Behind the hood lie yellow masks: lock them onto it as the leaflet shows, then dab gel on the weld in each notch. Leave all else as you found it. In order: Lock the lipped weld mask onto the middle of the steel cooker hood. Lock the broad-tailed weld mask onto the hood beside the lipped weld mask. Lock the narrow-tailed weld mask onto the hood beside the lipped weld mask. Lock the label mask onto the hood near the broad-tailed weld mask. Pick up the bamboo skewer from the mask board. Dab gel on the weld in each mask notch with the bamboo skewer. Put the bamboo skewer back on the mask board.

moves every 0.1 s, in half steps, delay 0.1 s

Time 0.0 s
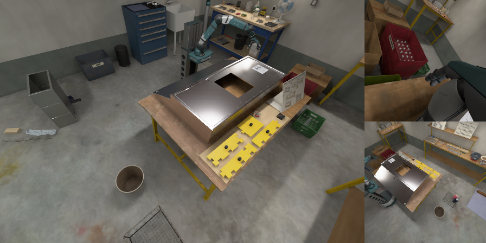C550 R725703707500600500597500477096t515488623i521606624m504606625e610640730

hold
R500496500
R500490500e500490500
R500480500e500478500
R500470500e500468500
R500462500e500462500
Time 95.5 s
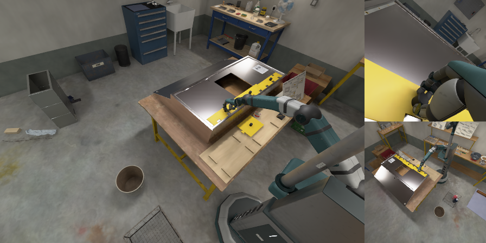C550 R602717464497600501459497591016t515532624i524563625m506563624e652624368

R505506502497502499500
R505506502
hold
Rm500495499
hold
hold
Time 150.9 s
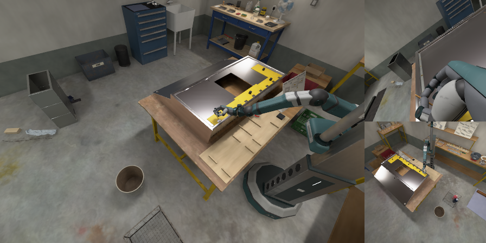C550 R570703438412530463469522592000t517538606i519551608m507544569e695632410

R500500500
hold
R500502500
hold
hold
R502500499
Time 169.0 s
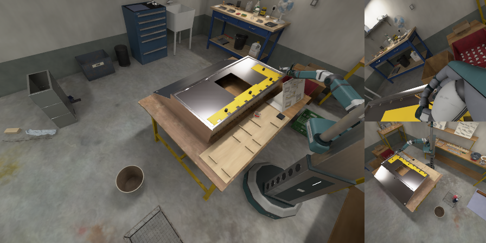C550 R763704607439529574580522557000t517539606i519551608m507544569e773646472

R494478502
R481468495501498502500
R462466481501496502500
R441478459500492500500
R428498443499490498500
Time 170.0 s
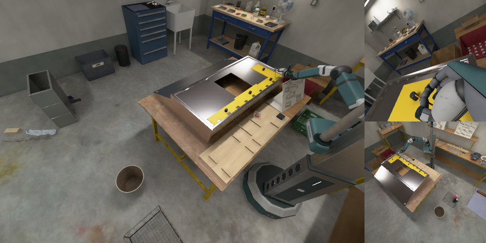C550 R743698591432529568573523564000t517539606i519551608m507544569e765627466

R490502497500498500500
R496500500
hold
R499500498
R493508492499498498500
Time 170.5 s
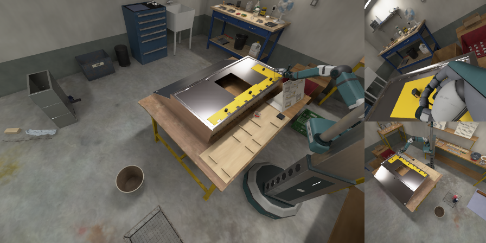C550 R741699590432529567573522565000t517539606i519551608m507544569e764626466

R488516486
R490520487
R497520493
R501514497
R500506500500500500500
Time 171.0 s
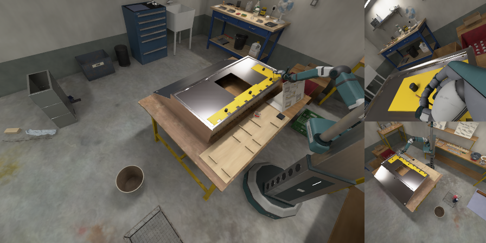C550 R739703588431530566572522566000t517539606i519551608m507544569e763627466

R500500500
R500500500
hold
hold
R500502500
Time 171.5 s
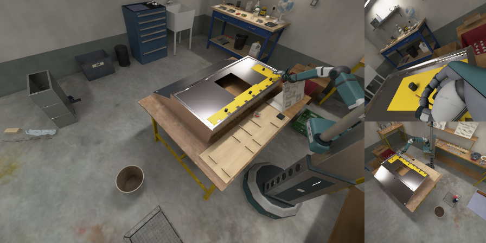C550 R739704588431530566572522566000t517539606i519551608m507544569e763628466

hold
hold
hold
R498488501
R494476500
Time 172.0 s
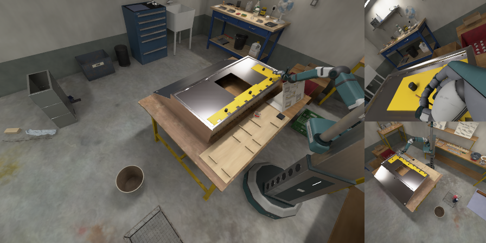C550 R739704588431530566572522566000t517539606i519551608m507544569e763628466

R477466492500496500500
R459466480500494500500
R440482457500490500500
R426500439500488500500
R423508438500488500500
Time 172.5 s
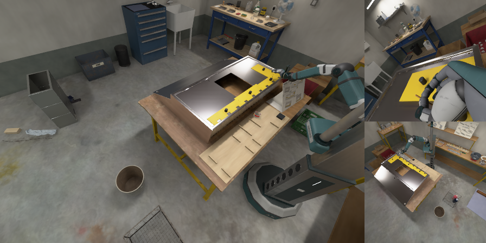C550 R729697581427530562568522570000t517539606i519551608m507544569e760621463

R431506446500488500500
R452506461500492500500
R471504475
R484502487498498501500
R490500496500498500500
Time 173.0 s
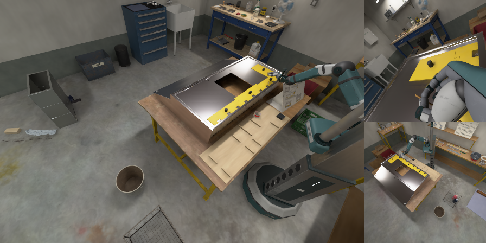C550 R716699570423529557563522574000t517539606i519551608m507544569e754616459

hold
hold
R495508493
R492516486498498501500
R495520487
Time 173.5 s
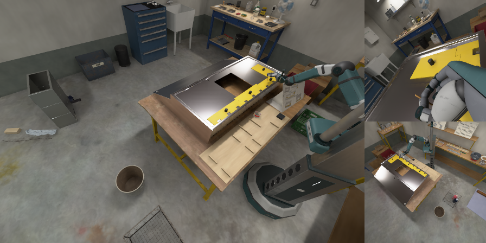C550 R715700569422529556562522575000t517539606i519551608m507544569e754616459

R500520494
R501514497
hold
hold
R500500500
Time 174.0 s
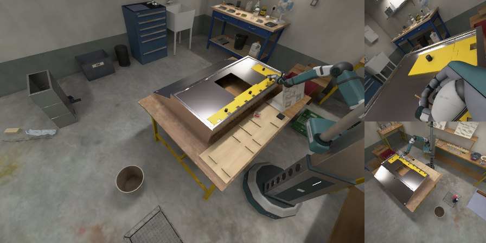C550 R714703568422530555562523575000t517539606i519551608m507544569e753618460

R500502500
hold
R500502500
hold
hold
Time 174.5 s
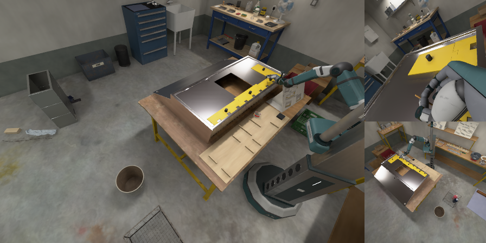C550 R714704568422530555562523575000t517539606i519551608m507544569e753618460

hold
R498488501
R494476500
R477468492502496499500
R458466476502492499500
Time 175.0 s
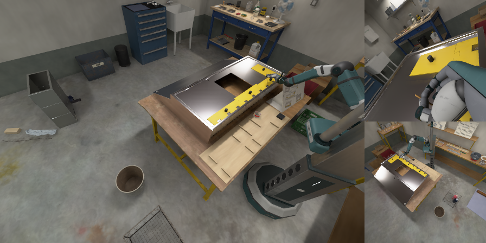C550 R713701568422530555562523575000t517539606i519551608m507544569e753617459

R436480454502488499500
R423498438500486500500
R425508435500486500500
R432508443501488502500
R451506459500490500500
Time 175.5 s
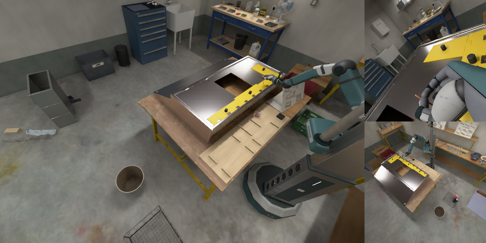C550 R696698554416529546553522582000t517539606i519551608m507544569e747611454

R471502475500494500500
R484500487
R491500495
hold
hold
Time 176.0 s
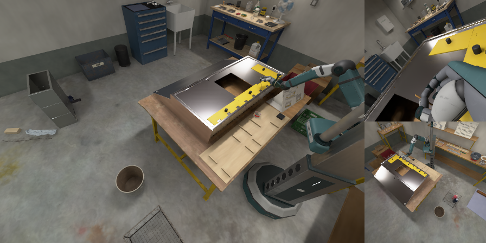C550 R690699549414529543549522584000t517539606i519551608m507544569e744611452

R494504491500498500500
R491510484
R493518483499498498500
R496522489
R498516494
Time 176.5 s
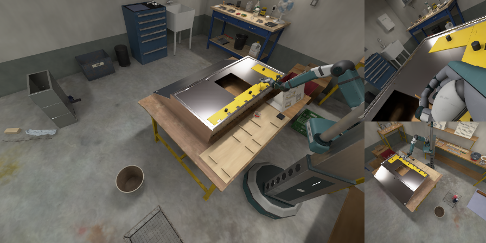C550 R689702546414530541548522585000t517539606i519551608m507544569e743611452

R499508498
hold
R500502500
hold
hold
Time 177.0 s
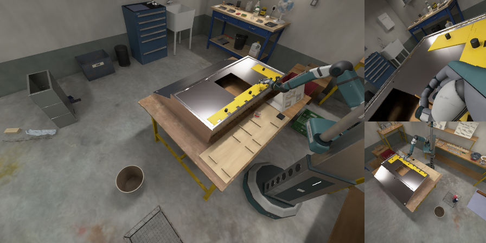C550 R689704546414530541548522585000t517539606i519551608m507544569e742613453

R500500500
hold
hold
hold
hold
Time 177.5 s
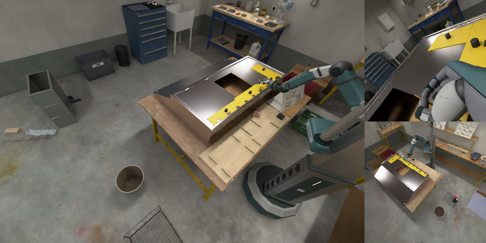C550 R689704546414530541548522585000t517539606i519551608m507544569e742613453

R498490501
R497476499501500502500
R497464482
R498462458498496501500
R501472426500494500500
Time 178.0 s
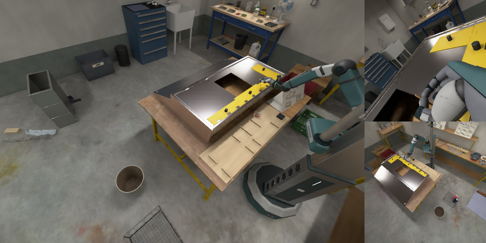C550 R688698544413529541548522585000t517539606i519551608m507544569e743610451

R504486402500492500500
R505498388500492500500
R502506387498490501500
R496530398497490499500
R488558412495490498500
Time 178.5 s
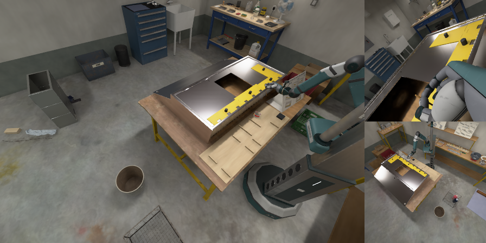C550 R690697517411530535542523588000t517539606i519551608m507544569e743598441

R482586438494490496500
R478600461491492495500
R480596476491494495500
R483584483494496496500
R489560489497496497500
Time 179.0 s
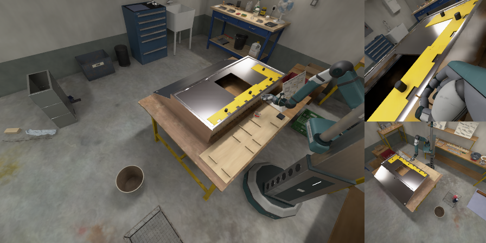C550 R685720504410535527537527589000t517539606i519551608m507544569e735609446

R493536492497498499500
R496516495
R499504498
R502500499499500498500
hold
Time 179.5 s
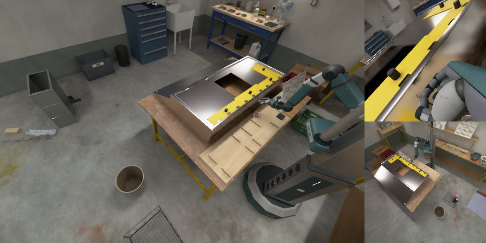C550 R684727503410536525536528589000t517539606i519551608m507544569e731616449

hold
R497512503503500501500
R496526506506500504500
R494546507509500507500
R494562507510500509500
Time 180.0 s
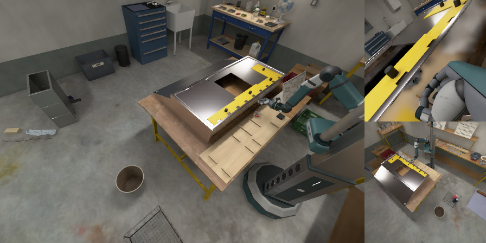C550 R683731504410534526535526590000t517539606i519551608m507544569e730620450

R499568503507500506500
R504562499
R505546496
R503532497502500499500
R502518499
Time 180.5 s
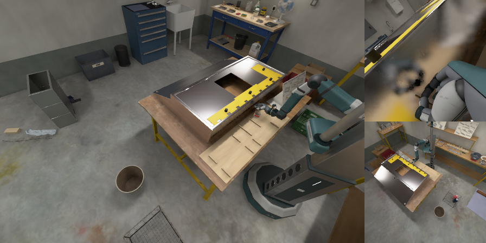C550 R683746504409530527534523591000t517539606i519551608m507544569e726637456

hold
hold
R502496499
R500486500
R498470501
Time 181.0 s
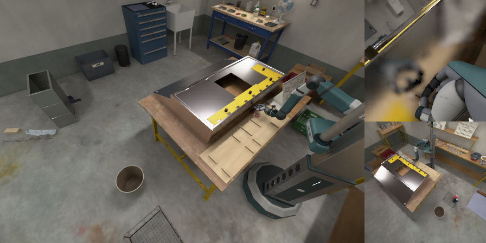C550 R683747504409530527534523591000t517539606i519551608m507544569e726640456

R498442501
R498414501
R500394500
R501384497
R501380497
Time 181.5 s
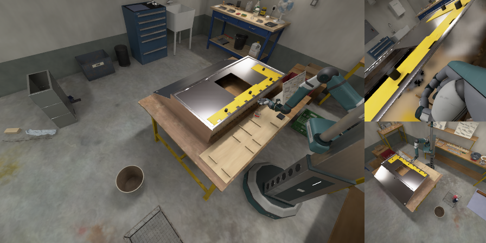C550 R683726504409530527535523591000t517538606i519551608m507544569e729623451

R497380499501500502500
R487386512
R475398529
R456436556
R440476580
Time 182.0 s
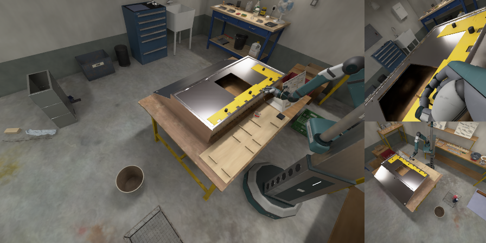C550 R680697508408529527534523591000t517538606i519551608m507544569e738598438

R437508585
R444518576500500500500
R463516554
R479512534502500499500
R492508518
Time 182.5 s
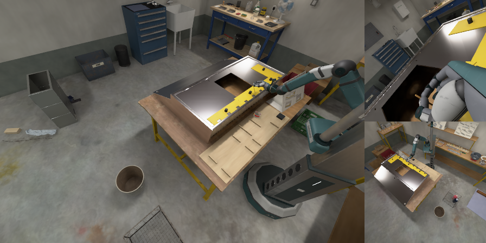C550 R665698526408529526534523591000t517538606i519551608m507544569e734606443

hold
hold
hold
R501508491
R500516485500498500500
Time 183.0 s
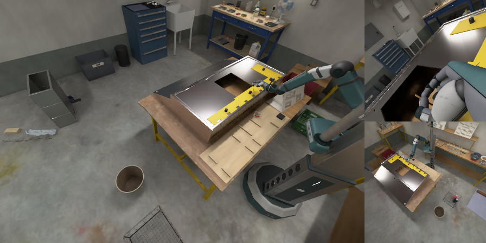C550 R665699528408529527534522592000t517538606i519551608m507544569e733608444

R501520487
R501518493
R501512497
R499506498
hold
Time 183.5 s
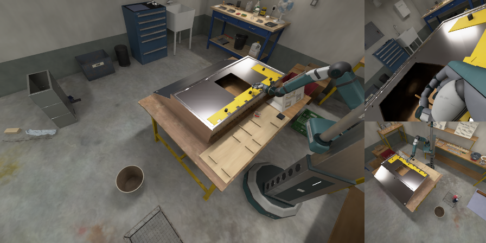C550 R665703525408530526533522592000t517538606i519551608m507544569e732610445

R500502500
hold
hold
R502500499
hold
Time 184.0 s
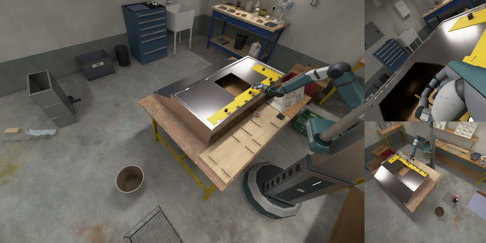C550 R665704525408530526533522592000t517538606i519551608m507544569e732611445

hold
R500500500
hold
hold
R499488503
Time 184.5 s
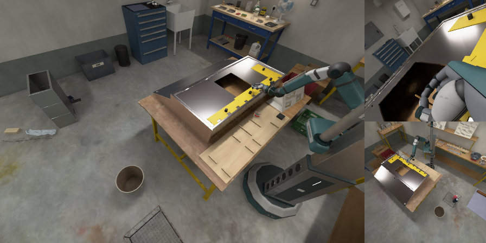C550 R665704525408530526533522592000t517538606i519551608m507544569e732611445

R499474503
R512460487
R530456467
R552464442500502500500
R570480427500502496500
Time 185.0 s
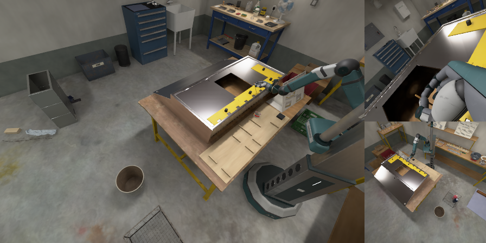C550 R669695521408530526533522592000t517538606i519551608m507544570e735604442

R581502429503500486500
R588524439503498475500
R588542456504496466500
R589556471503496460500
R589564479502494456500
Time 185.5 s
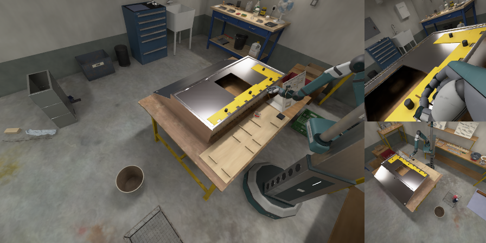C550 R692701506416547527536512593000t517538606i519551608m507544569e744594436

R588566484500492457500
R587566487498492458500
R587568487496490458500
R588568488494490459500
R588566488494490459500
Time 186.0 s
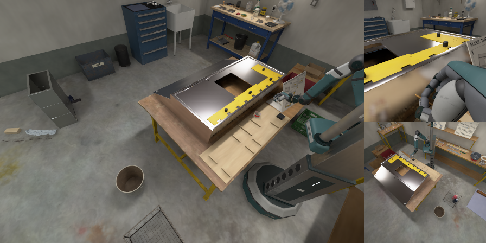C550 R716720501438576520531500595000t517538606i519551608m507544569e750596442

R590568488493488460500
R590570488491488462500
R582574491488488466500
R574582490488488470500
R553594494492492480500
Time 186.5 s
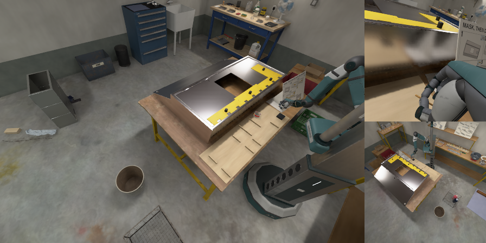C550 R739740497466594508520499598000t517538606i519551608m507544569e757604451

R533600497496496489500
R517590500
R506570500
R504546499
R502526499
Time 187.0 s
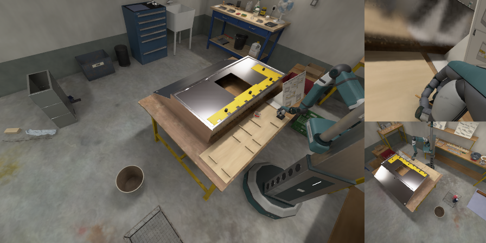C550 R745763497473596504517500599000t517538606i519551608m507544569e759624464

R501512502
hold
hold
Ri500499500
Rt499500500i500500501
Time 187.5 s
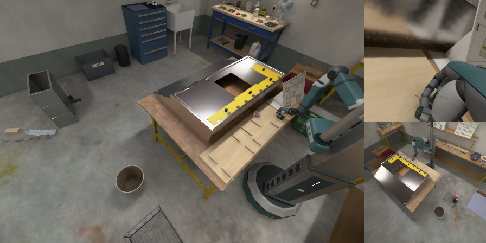C550 R746765497473596505517500599000t518538605i519551607m507544569e759627465

R502504499t500498500i500502500
Rt500495502i500504500
R500502500t500492501i499510500m500500501
Rt499490502m500500502
Rt499490502
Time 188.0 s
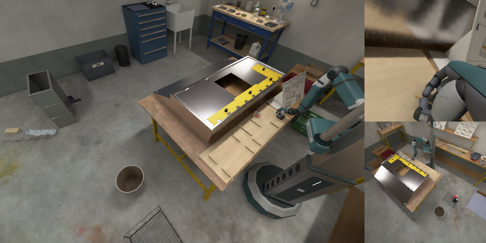C550 R746765497473596505517500599001t518535605i519558608m507544570e759627466

Rt498492502m500500503
R500494500t500502500
R500482500t500505499m500500502
R500460500t501505500
R500436500500498500500t500500499i500499500
